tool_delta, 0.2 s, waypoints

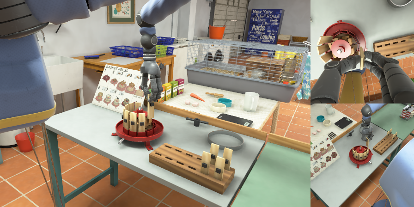R -7 371 1095, 6 100 -7, 63 -9 -77, 4, tips 0 -14 176, 15 13 178, -15 12 178. Base. Camera 1415, 1 34 94, 100 -4 0

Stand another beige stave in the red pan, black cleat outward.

R501495538501501499496t500526486i500480491m500479490 B500500500
